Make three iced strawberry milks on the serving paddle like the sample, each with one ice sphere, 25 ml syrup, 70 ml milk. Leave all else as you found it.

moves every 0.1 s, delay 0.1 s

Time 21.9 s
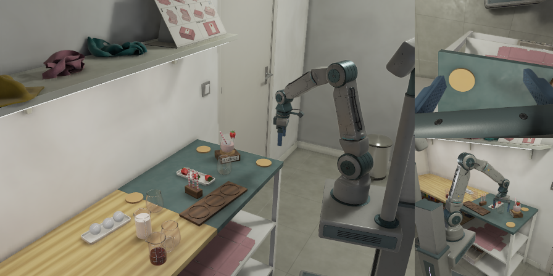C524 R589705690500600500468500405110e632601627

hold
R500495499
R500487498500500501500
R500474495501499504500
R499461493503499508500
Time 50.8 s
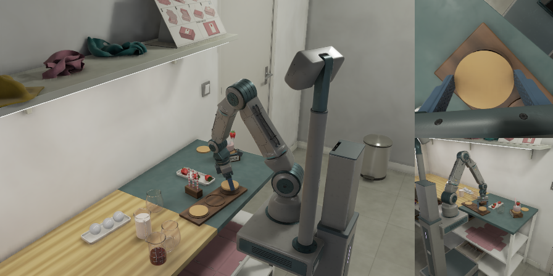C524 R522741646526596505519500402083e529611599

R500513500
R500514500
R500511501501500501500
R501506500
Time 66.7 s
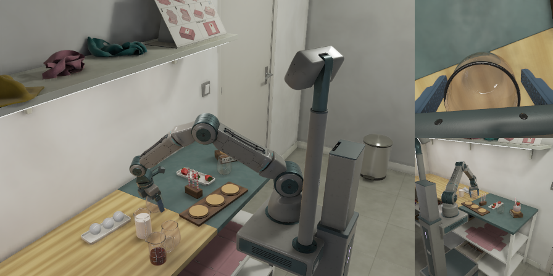C524 R435747612520597517566500425104e495640584

hold
R500500500500500500471
hold
hold
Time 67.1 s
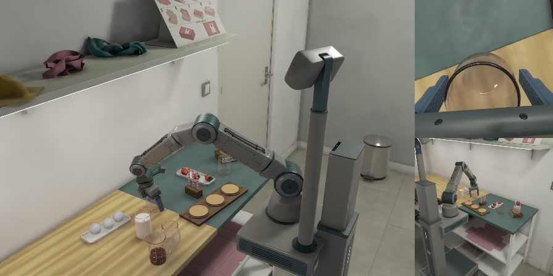C524 R435747612519597517566500425083e495639584

hold
R500499500
R501492500
R503484499
R513475497
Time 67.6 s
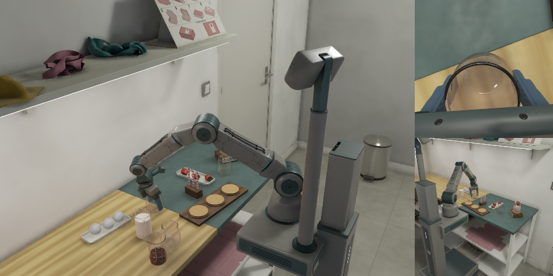C524 R435746612520597517566500425079e495639584

R526472494
R538475491
R546482488
R550488488
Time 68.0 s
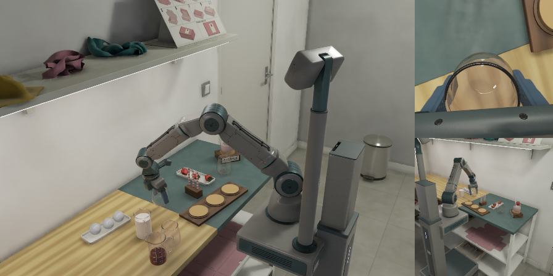C524 R445736610519597517566500425079e504627582

R551490488
R552492488e533474490
R551494487e532477490
R549499488e528481493
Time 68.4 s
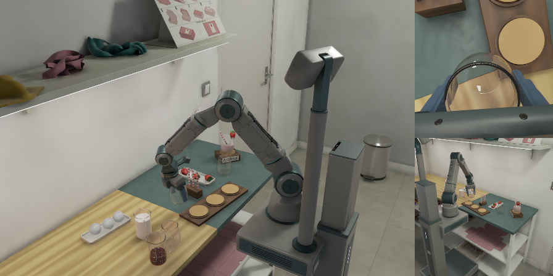C524 R466731606519597517566500425079e518614579

R544504490e522486496
R530510493e510494498
R515513496e500501499
R505509498e496503500
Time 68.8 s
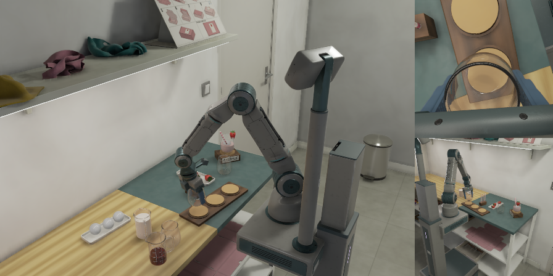C524 R484733602519597517566500424079e528608577

Re498502500
hold
R500500500
R500501500
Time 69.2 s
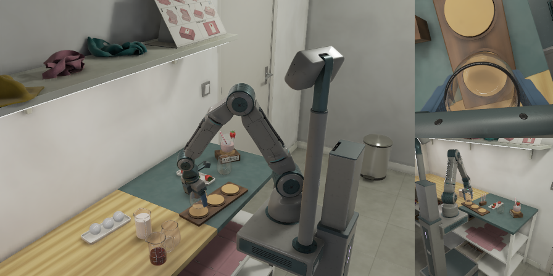C524 R485735602520597517566500424079e527609577

R500506500
R500512500
R500514499499500499500
R500512499
